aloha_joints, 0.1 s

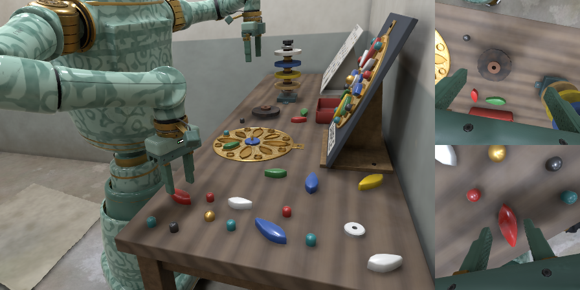R joints 81 65 -96 126 -137 92 56, 376 -275 47, 0 0 -100, -34 -94 0, 46. L joints 113 85 -93 132 137 -119 88, 353 359 221, 1 0 -100, 0 100 0, 110. Torso joints 283. Base. Camera 709 -757 388, -40 82 -41, 91 40 -8
[1.971, 1.482, -1.627, 2.307, 2.392, -2.070, 1.530, 1.00, 1.421, 1.140, -1.667, 2.207, -2.391, 1.606, 0.978, 0.42, 0.283, 0.000, 0.000, 0.000]

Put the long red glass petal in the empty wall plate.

[1.970, 1.482, -1.627, 2.306, 2.392, -2.069, 1.530, 1.00, 1.413, 1.137, -1.670, 2.204, -2.397, 1.599, 0.982, 0.42, 0.283, 0.000, 0.000, 0.000]
